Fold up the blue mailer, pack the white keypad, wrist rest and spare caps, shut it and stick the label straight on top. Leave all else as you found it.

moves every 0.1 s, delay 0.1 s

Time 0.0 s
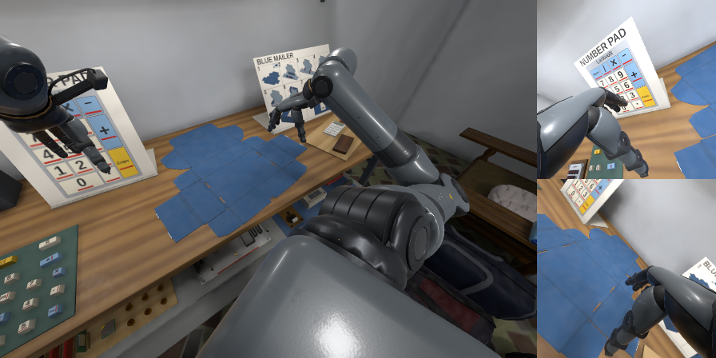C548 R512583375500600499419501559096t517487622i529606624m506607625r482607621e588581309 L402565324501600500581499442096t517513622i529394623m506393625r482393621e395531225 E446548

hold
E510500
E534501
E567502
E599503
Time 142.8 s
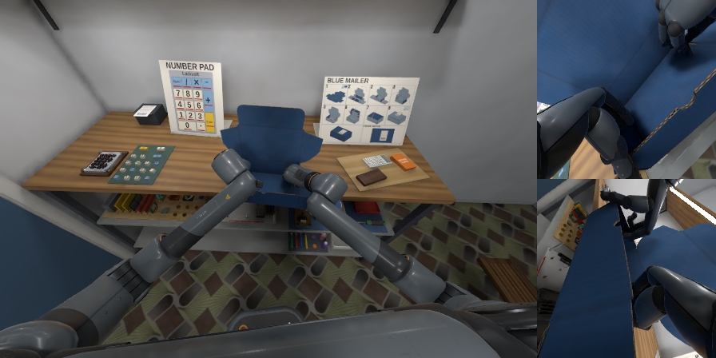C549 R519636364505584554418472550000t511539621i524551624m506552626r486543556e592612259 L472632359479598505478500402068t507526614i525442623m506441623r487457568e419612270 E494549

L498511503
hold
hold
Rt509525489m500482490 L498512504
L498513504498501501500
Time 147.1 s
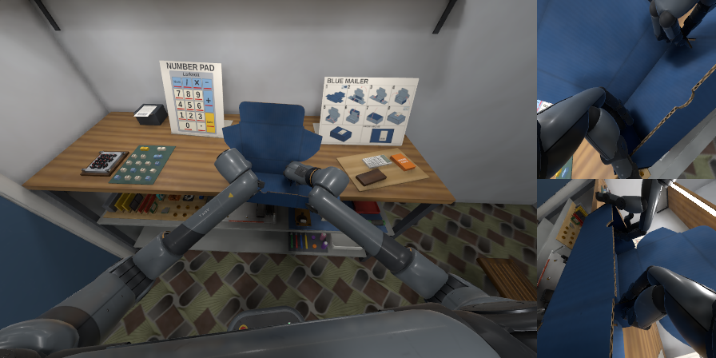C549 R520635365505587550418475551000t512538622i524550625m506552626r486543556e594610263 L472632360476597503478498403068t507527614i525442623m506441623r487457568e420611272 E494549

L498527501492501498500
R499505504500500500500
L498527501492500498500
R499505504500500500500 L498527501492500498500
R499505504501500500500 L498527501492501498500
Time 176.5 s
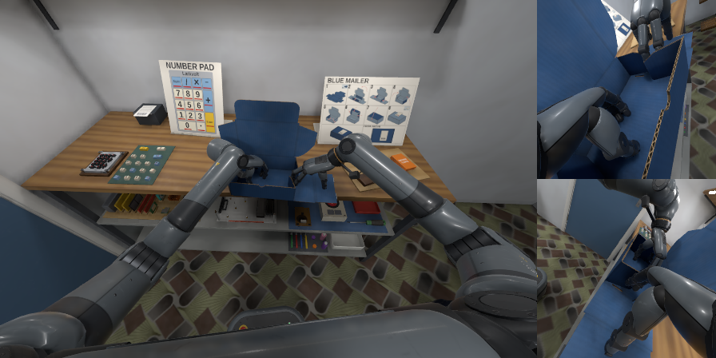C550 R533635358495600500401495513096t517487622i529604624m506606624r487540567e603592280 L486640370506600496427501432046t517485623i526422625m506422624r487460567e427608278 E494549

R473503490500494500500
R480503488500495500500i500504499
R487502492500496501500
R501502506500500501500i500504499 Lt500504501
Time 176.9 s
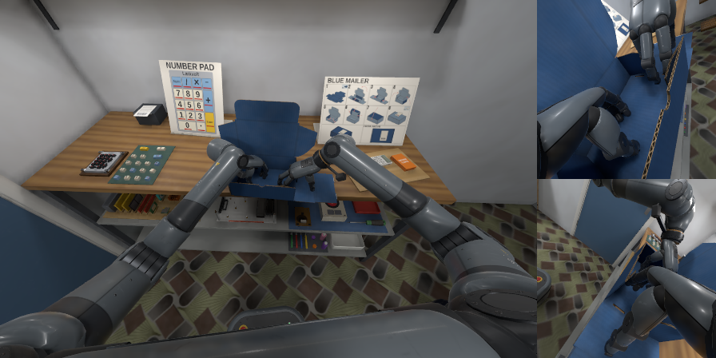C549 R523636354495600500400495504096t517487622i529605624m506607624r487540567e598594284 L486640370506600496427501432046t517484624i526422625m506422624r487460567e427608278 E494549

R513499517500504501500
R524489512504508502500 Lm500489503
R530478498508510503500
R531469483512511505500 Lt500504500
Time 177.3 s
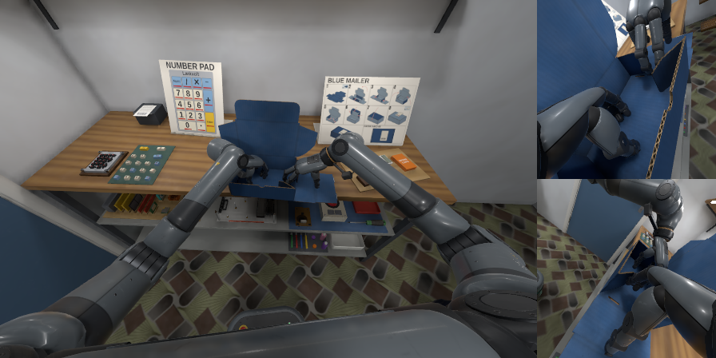C550 R530632357493600505401492512096t517487622i529606623m506607624r487540567e601593281 L486640369506600496427501432046t517485624i526422625m506422625r487460567e427608278 E494549

R531467475515510506500i500501500
R538484474521505504500
R546504476526500501500i500499500e516499419
R549516476529499500500i500499500e501506415
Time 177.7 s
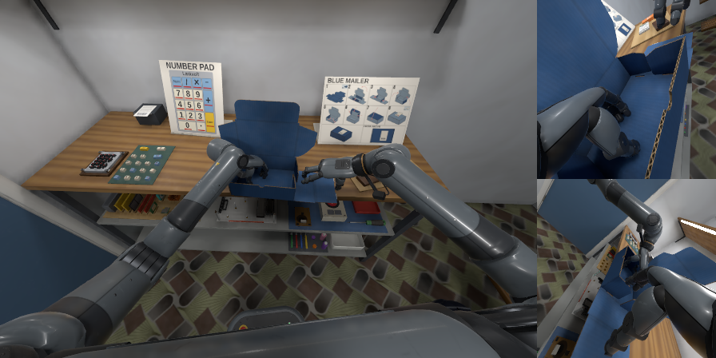C549 R545622347488593533404481518096t517487622i529607623m506607624r487540567e615589257 L486640370506600496427502432046t517485624i526422625m506422625r487460567e427608278 E494549

R547522476530499499500e487510417
R540533474530499496500e475513424
R531543475529499494500e465518435 Lt500505500
R522549482526499493500
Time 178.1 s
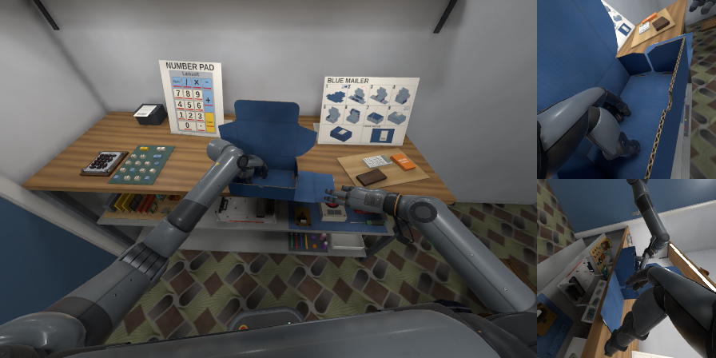C549 R564631336488570571403477507096t517487622i529606623m506607624r487540567e610593221 L486640370506600496427502432046t517485624i526422625m506422625r487460567e427608278 E494549

R515550492522500494500 Lt500505500m500489502
R509547501517499495500
R505541509511499495500 Lm500488502
R503527518506499496500
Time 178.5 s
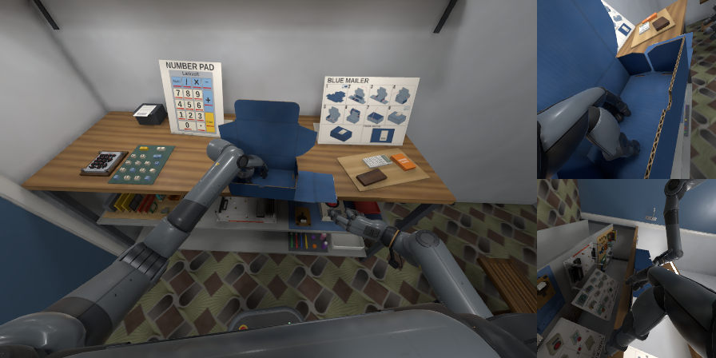C549 R569650334492545589401483499096t517487622i529606623m506607624r487540567e593604209 L486640370506600496427502432046t517485623i526422625m506422624r487460567e427608278 E494549

R502514524503499498500
R502504524501500499500
R501497520
R501485512
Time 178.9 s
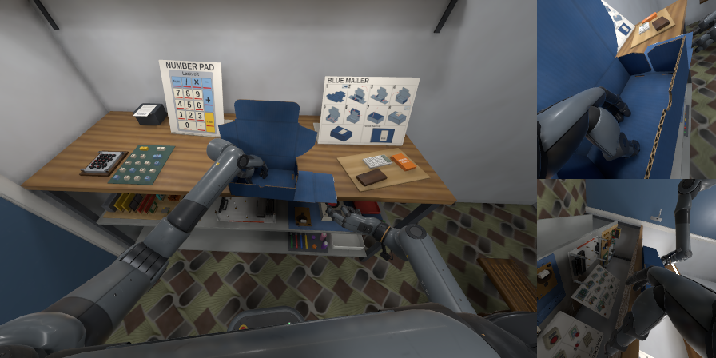C550 R570655342492541591401486498096t517487622i529606623m506607624r487540567e590610217 L486640370506600496427502432046t517485623i526422625m506422624r487460567e427608278 E494549

R500474506499499500500e513490499
R497465504497497502500e519485501 Lt500505501
R493460506494494504500m500500501e523484507
R487460508490492506500e525485516
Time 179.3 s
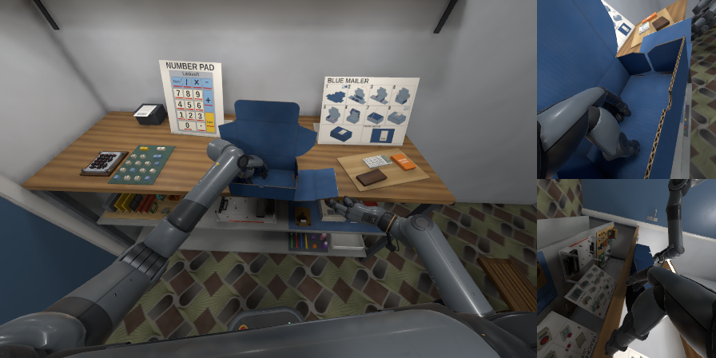C549 R569642344489543589401484495096t517487622i529606623m506607624r487540567e596607218 L486640370506600496427502432046t517484623i526422625m506421624r487460567e427609278 E494549

R481462511486491508500e525485525 Lt500506501m500489503
R476467514480491510500e525485536
R474474517475491512500m500501500e523485545
R474481518473493512500 Lm500489503
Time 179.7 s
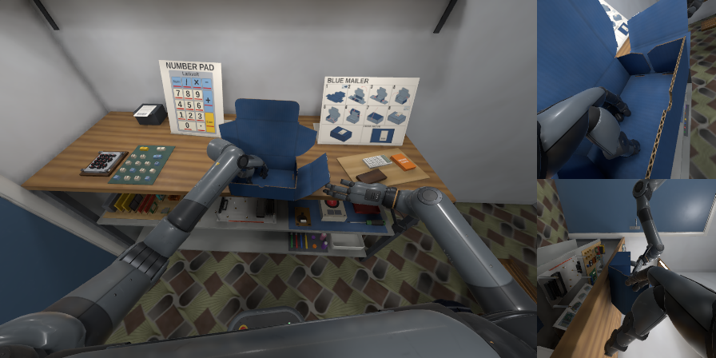C549 R560627348471561574405470488096t517487622i529606623m506606625r487540567e607600229 L486640370505600496427501431046t517484624i526422625m506421625r487460567e427608279 E494549

R474485519472494511500
R475489519470496510500m500501499 Lt499506500
R477491520470498509500
R480494521474499508500 L498516499497500500500
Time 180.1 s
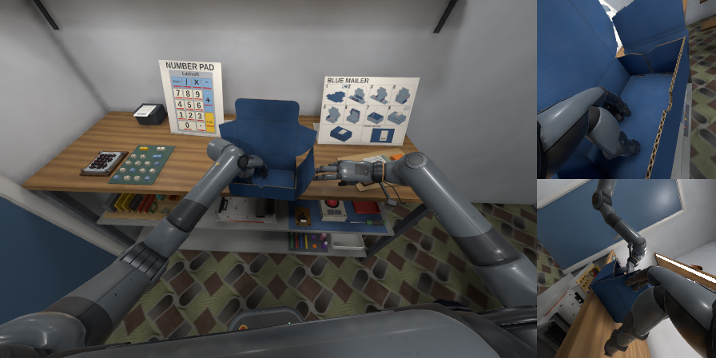C549 R549621353455580540412452498096t517487622i529606623m506606625r487540567e612595251 L486640370506600496427501431046t517485624i526422625m506421625r487460567e427608278 E494549

R484496519479499506500
R490499512488499504500i500501500 Lm500489502
R496501505496500501500
hold
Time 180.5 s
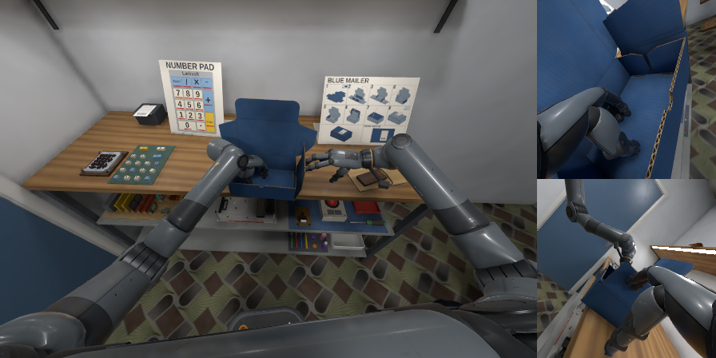C550 R543619358448584518416446509096t517487622i529605624m506607624r487540567e609593266 L486640369506600496427502431046t517485624i526422625m506421625r487460567e427608278 E494549

Lt499506499
R500502503
Ri500502499
hold
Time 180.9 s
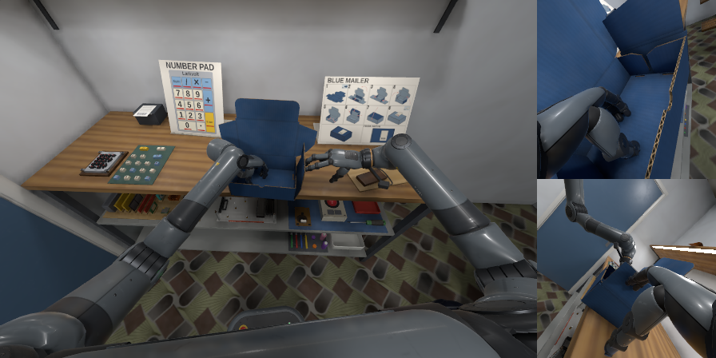C550 R543619358449584518416447509096t517487622i529605624m506607624r487540567e609593266 L486640370506600496427502431047t517485623i526422625m506421624r487460567e427608278 E494549

Lt500506501
hold
Lm500489503
Ri500500499
Ri500499500
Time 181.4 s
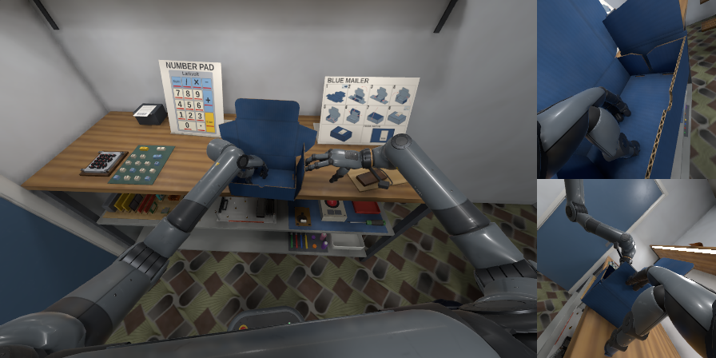C550 R543619358449584518416447509096t517487622i529606623m506607624r487540567e609593266 L486640370506600496427502431047t517485623i526422625m506421624r487460567e427608278 E494549

Ri500498500
Ri500497501 Lt499506501
Ri500497501
Ri500501500 Lm500490504
Ri500503500
Rm500500501
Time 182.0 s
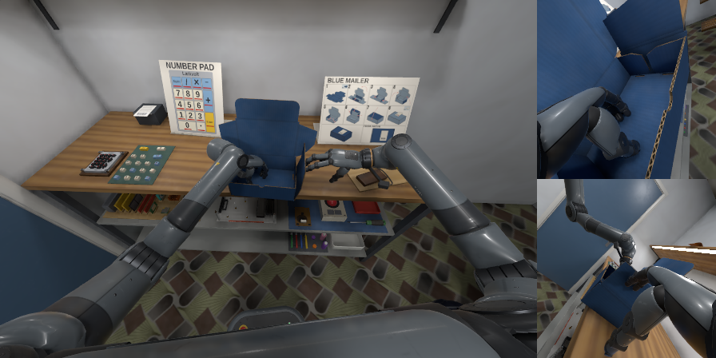C549 R543619358449584518416447509096t517487622i529603624m506607624r487540567e609593266 L486640370506600496427501431046t517485624i526422625m506421624r487460567e427608278 E494549

hold
Ri500501499 Lm500489503
Ri500502499
Rm500500499 Lt500505500
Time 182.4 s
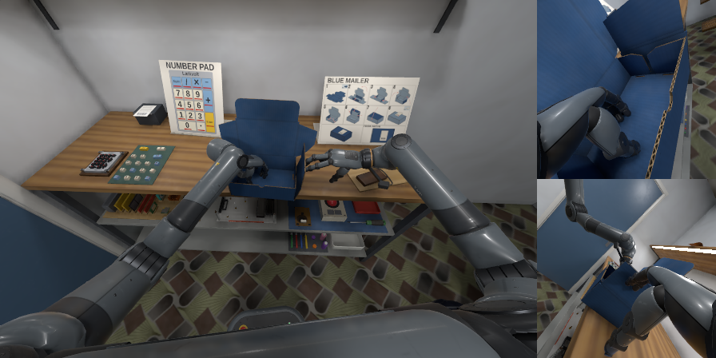C549 R543619358449584518416447509096t517487622i529605624m506607625r487540567e609593266 L486640370506600496427502431047t517485624i526422625m506422625r487460567e427608278 E494549

R494501505498500500500
R487500508496499501500 Lm500489502
R480500511494498501500
R475500513493498500500 Lm500489502
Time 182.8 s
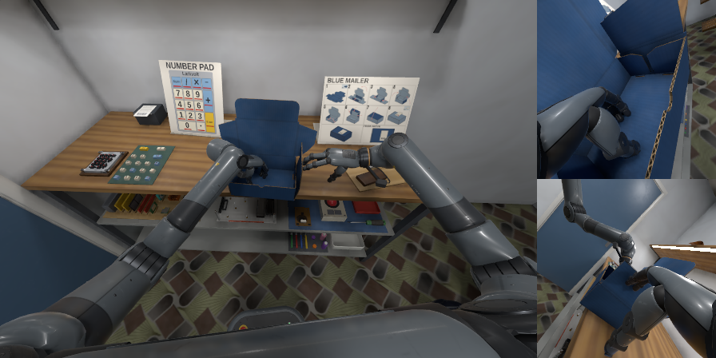C549 R540619359448584515416446510096t517487622i529606623m506607624r487540567e608593268 L486640370506600497427502431047t517485624i526422625m506422625r487460567e427609278 E494549

R474502511494499499500
R476504507496500497500
R480508505498500494500m500502500e498495511 Lt499505500
R484512504499500492500
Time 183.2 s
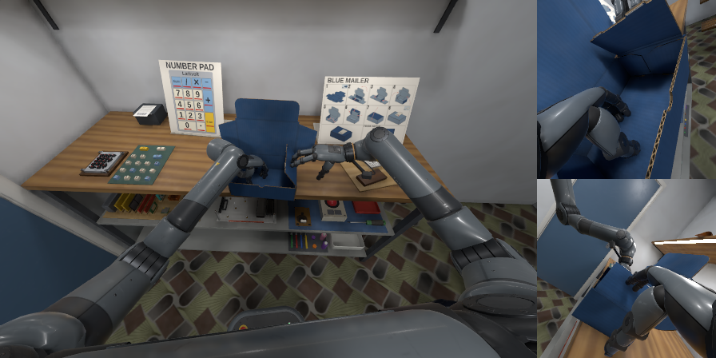C550 R530619362449586507415449513096t517487622i529607623m506605624r487540567e604594276 L486640370506600496427502431047t517485624i526422625m506421625r487460567e427608278 E494549

R489514503500501489500m500503500
R494514502501501485500m500503500
R497513502502501483500m500503500 Lt500504500
R498512502503502482500
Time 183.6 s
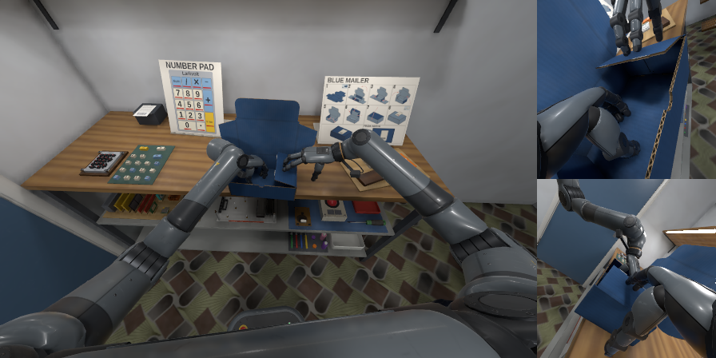C549 R526624362464593508408463513096t517487622i529607623m506608624r487540567e604590280 L486640370506600496427502431047t517485623i526422625m506421624r487460567e427608278 E494549

R500511501505502482500i500499501m500500501
R502510501506502482500m500499501
R503510501505501483500m500498500
R504508501504500485500i500497501m500498500
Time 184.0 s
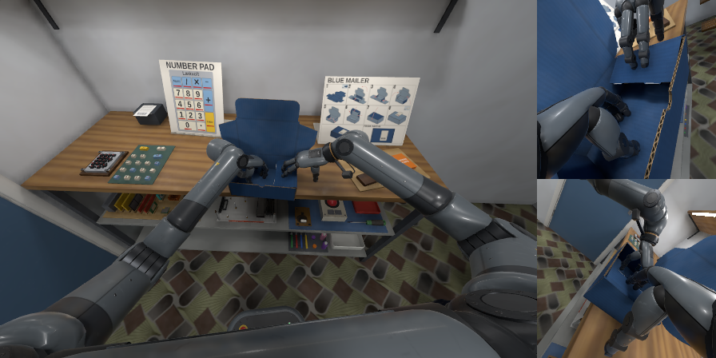C549 R527628362490598515402488514096t517487622i529608623m506609625r487540567e606585282 L486640370506600496427502431047t517485623i526422625m506421624r487460567e427608278 E494549

R505507501503500487500m500498500
R505506502503500488500i500496501 Lt499505501
R504505503501500493500
R502506505497500500500i500496502
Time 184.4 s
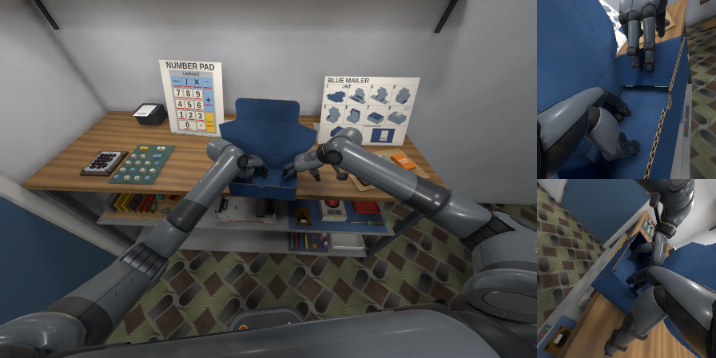C549 R529629361509597522401506514096t517487622i529608623m506608625r487540567e606583284 L486640370506600496427502431047t517485623i526422625m506421624r487460567e427608278 E494549

R498507507496500503500i499495502 Lm500491503
R493506508496500504500
R491505507496501504500
R492503507497501503500i500496501 Lm500491503
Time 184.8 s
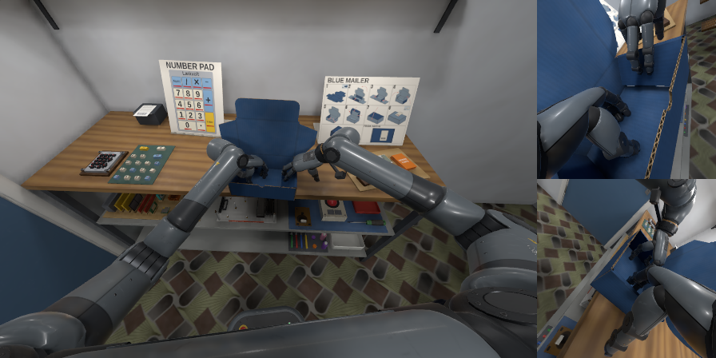C549 R527631363506598518401504514096t517487622i529606623m506607625r487540567e604584285 L486640370506600496427501431047t517485624i526422625m506421625r487460567e427608279 E494549

R494503506
Ri500497500
Ri500496501
Ri499495502
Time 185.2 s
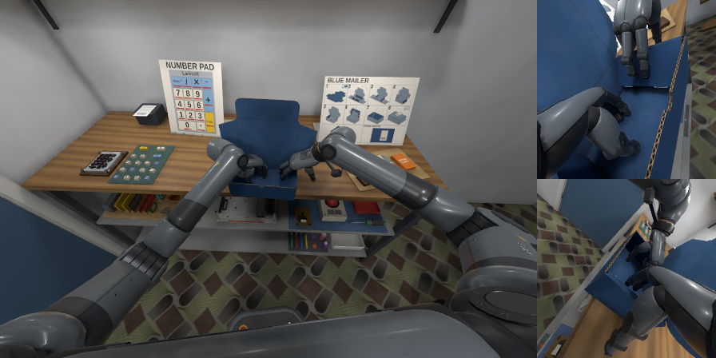C549 R525631364504599515401502514096t517487622i529603624m506607625r487540567e602585287 L486640370506600496427502431047t517485624i526422625m506421625r487460567e427608278 E494549

Ri499493502
Ri499494502
Rt502514502i500502500m500489501
R501502503499500500500t503525504m500486502 Lm500491502
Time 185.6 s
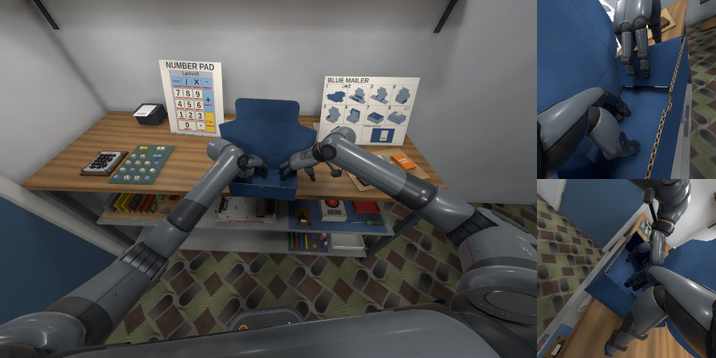C549 R525631364504599515401501514096t517487622i528600625m506607625r487540567e602585287 L486640370506600496427502431047t517485624i526422625m506421625r487460567e427608278 E494549

Rt504529504m500487501
Rt503527501i500498500m500487500 Lt500505500
R500502502t503526499i499487503m500487500
Rt502519498i499487503m500487500
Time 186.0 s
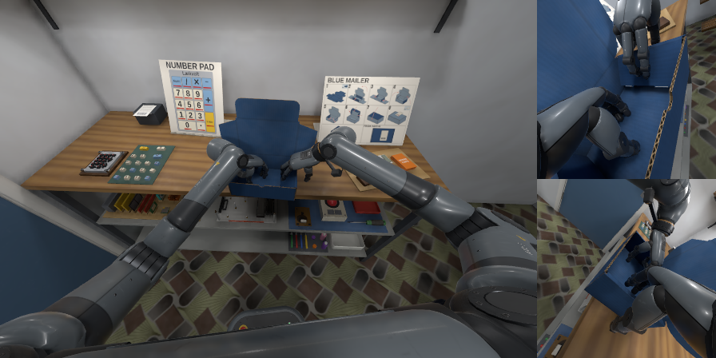C549 R525631364504599515401501514065t521517626i529602625m506596626r487540567e602585287 L486640370506600496427501431047t517485624i526422625m506421625r487460567e427608278 E494549

Ri499487502m500487499
Ri499486501m500487498
Ri499486501m500487498
Ri499486500m500487498 Lm500492503
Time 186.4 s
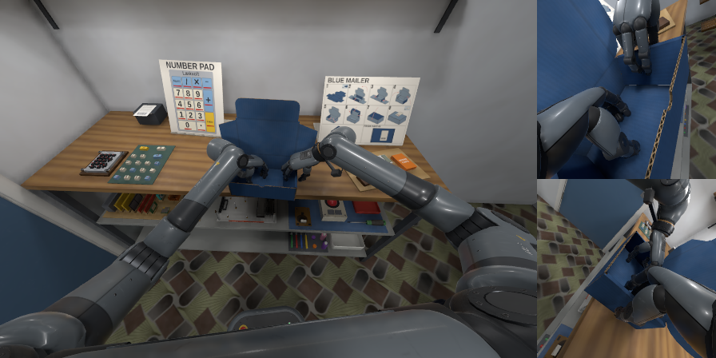C550 R525631364504599515401501514034t523535624i527587628m506584625r487540567e602585287 L486640370506600496427502432047t517485624i526422625m506421624r487460567e427608278 E494549

Ri499486500m500487497
Ri499487499m500488497
Ri499487498m500488496 Lt499504500
Ri499487498m500488496
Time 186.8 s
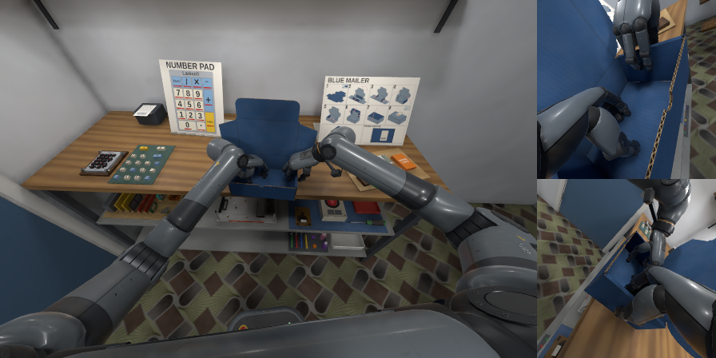C550 R525631363504599515401501514022t523536624i526575628m506574624r487540567e602585287 L486640370506600496427502432047t517485624i526422625m506421625r487460567e427608278 E494549

Rt494505499i498483497m500503501
R503502503i499485497
hold
Rt499504498i498482496m500498500 L499515499
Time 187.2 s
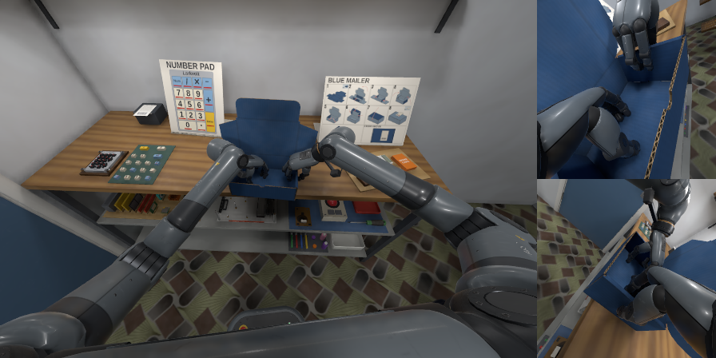C550 R524631363503599515401501514018t518539624i526572628m506574624r487540567e602585287 L486640370506600496427502432047t517485623i526422625m506421625r487460567e427608278 E494549

Rt502515494i498476494m500491498r500500498
R503502503t504525488i498471491m500486496r500500497 L498515499
Rt504528486i497469490m500487496 Lm500492502
Rm500489496r500500497
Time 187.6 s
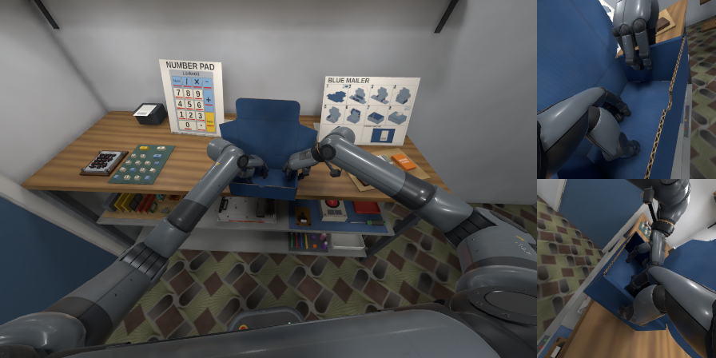C550 R524631363503599515401501514014t518540623i526571627m506571624r487540565e602585287 L486640369506600496427502431047t517485623i526422625m506421625r487460567e427608278 E494549

Rt505527486r500500497
Rr500500497 Lt499504500
Rr500500497
Lm500493502
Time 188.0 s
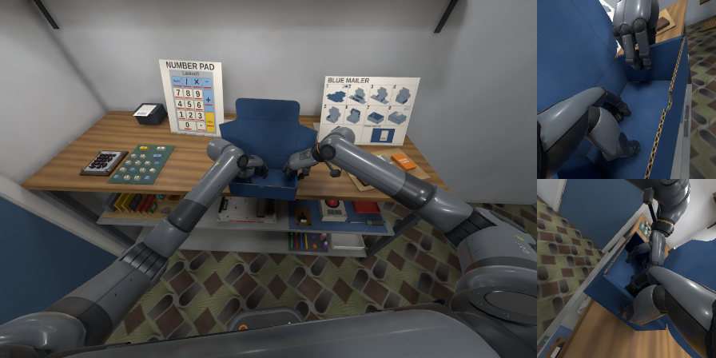C550 R524631364503599515401501514013t518541623i526571627m506570624r487540561e602585287 L486640369506600496427502431047t517485623i526422625m506421624r487460567e427608278 E494549

Rt505527487r500501497
Lt499503501m500493503
hold
R503502502500500500500t506527487r500501499
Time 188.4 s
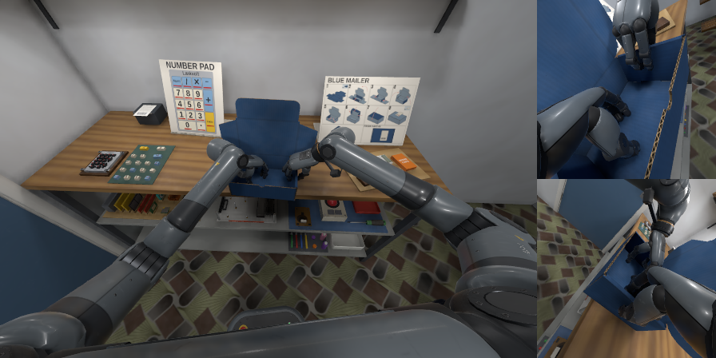C550 R524631364503599515401501514013t518541623i526571627m506570624r487541558e602585287 L486640369506600496427502431047t517485623i526422625m506421624r487460567e427608278 E494549

R504502502501500503500
R505502502502500506500 Lm500494502
R505502502502500508500
R504502502502500508500
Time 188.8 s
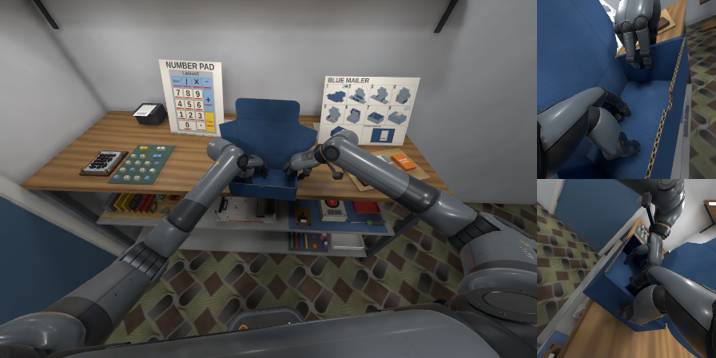C550 R524632363496598517401494514012t518541623i526570627m506570624r487542557e603586285 L486640369506600496427502431047t517485624i526422625m506421625r487460567e427608278 E494549

R503502502502501509500
R503501502502501509500 Lm500494503
R502501502502500509500
R502501502502500510500
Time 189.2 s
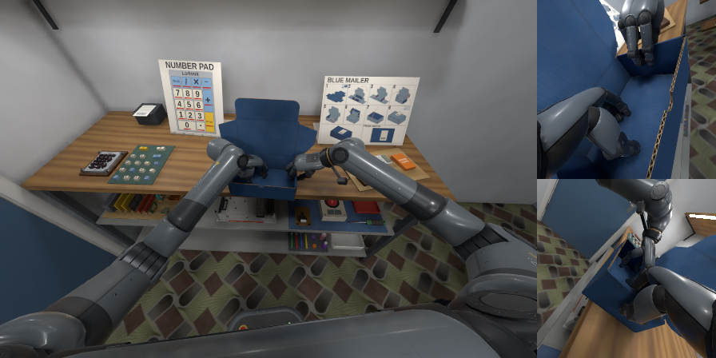C550 R525632363483597520403480514004t518544622i525563626m506566622r487542557e605589280 L486640369506600496427501431047t517485624i526422625m506422625r487460567e427608278 E494549

R502501502502500510500t506524488m500492498r500501499
R501501502502500509500
R501500502502500507500
R501500502501500505500 Lm500493502
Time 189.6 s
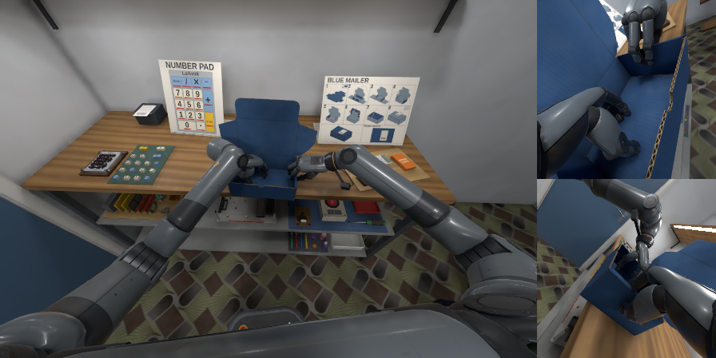C550 R525632363471593523407467514004t518545622i525563626m506567623r486543556e605592276 L486640370506600496427502431047t517485624i526422625m506422625r487460567e427608278 E494549

Rt507523488m500491496 Lt499502499
hold
hold
L498515499t499502500
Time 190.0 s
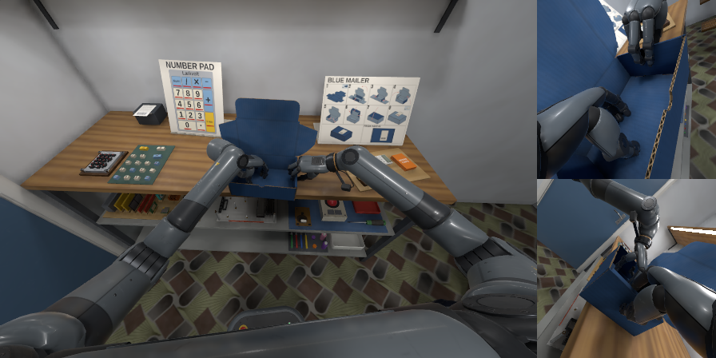C550 R525632363470592524407466514004t519544622i525563626m506567623r486543556e606593275 L486640369506600496427502431047t517486623i526422625m506421624r487460567e427608278 E494549

Lt499501501m500493503
hold
R500500503499500501500
R499499503498499498500
R499499503497499496500 Lt499501500
R499499503496499494500
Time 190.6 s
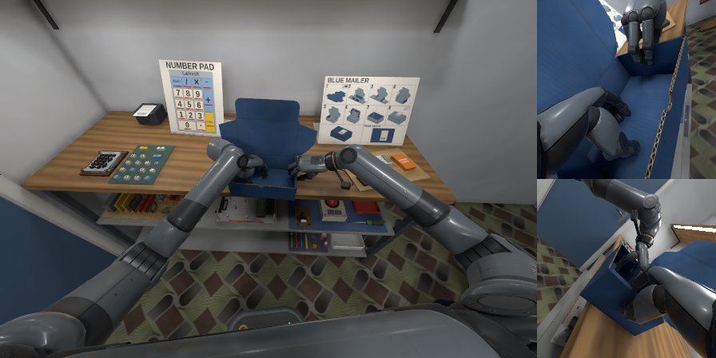C550 R525632364473594522406469514004t519544622i525563626m506567623r486543556e605592276 L486640370506600496427502431047t517485624i526422625m506421624r487460567e427608278 E494549

R499499503496499493500
R499500503496500493500
R499501503495500494500
R499502503495499495500
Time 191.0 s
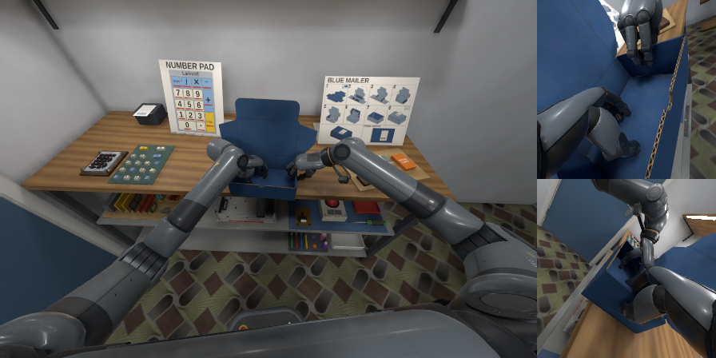C550 R525632364483597516403481514004t519544622i525563626m506566623r486543556e605589281 L486640370506600496427502431047t517485623i526422625m506421624r487460567e427608278 E494549

R500504503496499497500
R500507502497500498500
R500509502 Lt499500501
R500510502498500499500
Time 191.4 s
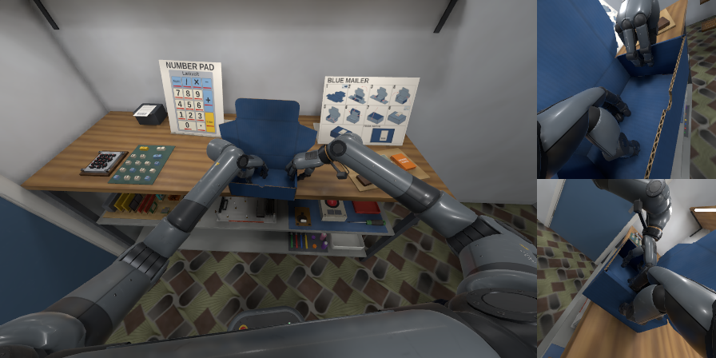C549 R525632364487598512402485514003t519544622i525563626m506565622r486543556e603588284 L486640370506600496427502431047t517485623i526422625m506421625r487460567e427608279 E494549

hold
hold
R501510502 Lm500495502
Rt506520490i498479492m500494498
R501511502497500500500t506515494i498482494m500497499 Lt500502500
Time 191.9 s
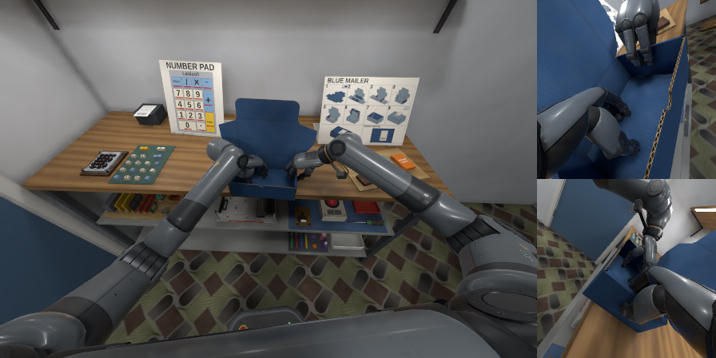C549 R525632364487598512402486514003t519544622i525563626m506565622r486543556e603588285 L486640370506600496427502431046t517484624i526422625m506420625r487460567e427608279 E494549

R501513502t505511496i499484495m499499500
R501514502t505509496i499485495m499500500 Lm500496502
R501516502t503507498i499486496m499501501
R501517502496500499500t498507497i499487496 Lt500503500
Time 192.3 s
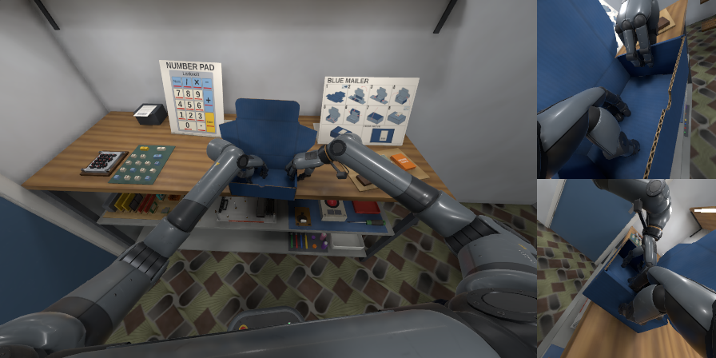C549 R525632365486598512402485514005t520543622i525563626m506566622r486543556e603588285 L486640370506600496427502431046t517484624i526422625m506420625r487460567e427608279 E494549

R501519502t498506498m500501501
R502520502i499488497
R502521502t499506498i499489497m500501500 Lm500497501
R502523502495500499500t499506498
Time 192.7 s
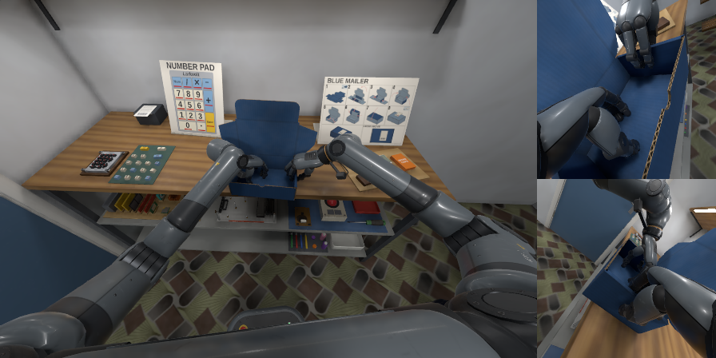C549 R524633365486598512402485514006t518542623i525562626m506567624r486543556e602588285 L486640370506600497427502431046t517484624i526422625m506420625r487460567e427608279 E494549

R503524502t499505498m500501500 Lt500504499m500498501
R503525502 Lt500505500
Lm500500502
Lt500505501
Lm500500502
hold
Lt500505500m500500501
